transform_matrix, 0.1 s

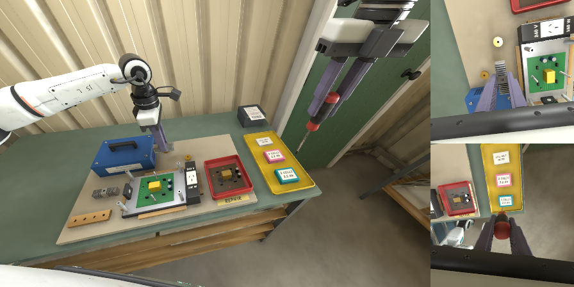R 485 -202 309, 0 0 -100, 8 -100 0, 29. L 490 252 119, 0 0 -100, -95 -32 0, 22. Base. Head 8 45. Camera 151 11 497, 70 10 -71, 14 -99 0
right matrix: 0.997 0.081 -0.001 0.485 0.081 -0.997 -0.002 -0.202 -0.001 0.002 -1.000 0.309; gripper: 0.029
left matrix: 0.324 -0.946 0.001 0.490 -0.946 -0.324 -0.002 0.252 0.002 -0.001 -1.000 0.119; gripper: 0.022
base: 0.000 0.000 0.000
head: 0.138 0.787

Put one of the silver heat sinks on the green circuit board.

right matrix: 0.997 0.081 0.000 0.485 0.081 -0.997 -0.002 -0.202 0.000 0.002 -1.000 0.309; gripper: 0.000
left matrix: 0.325 -0.946 -0.001 0.467 -0.946 -0.325 0.000 0.253 0.000 0.001 -1.000 0.142; gripper: 0.000
